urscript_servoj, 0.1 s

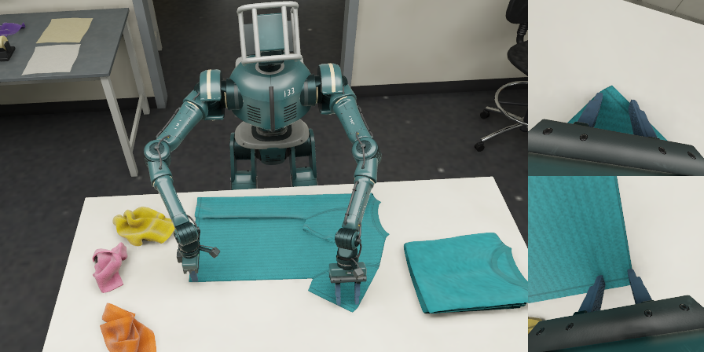R joints 82 35 -101 60 -88 73 -65, 579 -288 818, -1 0 -100, 100 -1 -1, 41. L joints 83 17 -113 42 87 -41 34, 718 205 822, 50 0 -86, 0 -100 0, 47. Torso joints 380. Base. Camera 1586 -31 2281, -70 0 -71, 3 100 -4
servoj([1.4250, 0.6097, -1.7611, 1.0385, -1.5351, 1.2825, -1.1276]) # right
rq_move(160) # right
servoj([1.4428, 0.2931, -1.9743, 0.7303, 1.5204, -0.7199, 0.5970]) # left
rq_move(147) # left
set_torso([0.380])
set_base([0.000, 0.000, 0.0000])

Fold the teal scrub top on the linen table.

servoj([1.4232, 0.6089, -1.7614, 1.0370, -1.5356, 1.2808, -1.1280]) # right
servoj([1.4381, 0.2906, -1.9730, 0.7244, 1.5208, -0.7176, 0.5941]) # left
